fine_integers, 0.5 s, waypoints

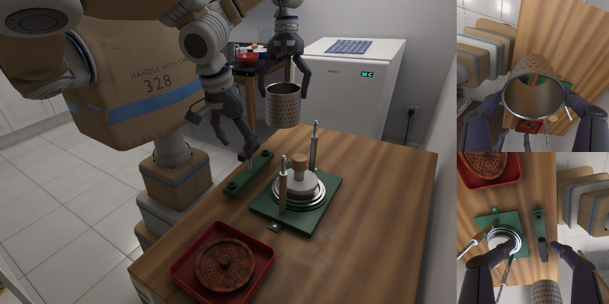R 340 -76 153, 4 19 -98, -98 21 0, 57, tips 0 -37 146, 0 37 147. L 337 157 192, 6 -20 -98, 95 30 0, 89, tips 0 54 146, 0 -51 147. Base. Camera 640 -469 459, -53 65 -54, 80 59 -9
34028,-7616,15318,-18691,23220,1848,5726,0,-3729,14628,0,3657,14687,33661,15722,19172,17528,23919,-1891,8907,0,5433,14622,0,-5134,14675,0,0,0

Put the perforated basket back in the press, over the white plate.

32391,-8761,7889,-21209,21409,1901,5767,0,-3728,14633,0,3691,14691,35495,4955,22334,17574,23900,-1908,7420,0,2236,14338,0,-528,13773,-8,-10,-1
